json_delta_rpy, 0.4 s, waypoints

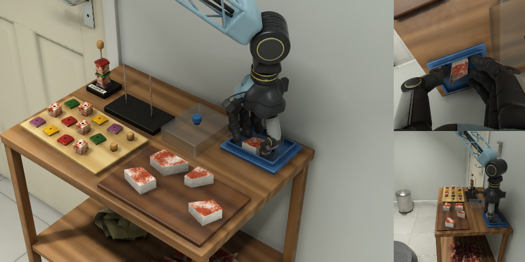R 854 139 50, 2 9 -100, -1 100 9, 45, tips 0 -35 176, 30 33 178, 0 33 178, -30 33 178. Camera 147 -836 967, 39 70 -60, 87 -49 1

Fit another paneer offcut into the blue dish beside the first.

{"arm": {"position": {"x": -25.4, "y": -15.2, "z": 37.0}, "rotation": {"roll": -0.5, "pitch": -0.9, "yaw": -11.8}, "thumb": {"thumb_x": 0.0, "thumb_y": 0.1, "thumb_z": -0.1}, "index": {"index_x": 0.0, "index_y": -0.4, "index_z": -0.1}, "middle": {"middle_x": 0.0, "middle_y": -0.6, "middle_z": -0.1}, "ring": {"ring_x": 0.0, "ring_y": 0.0, "ring_z": 0.2}}}
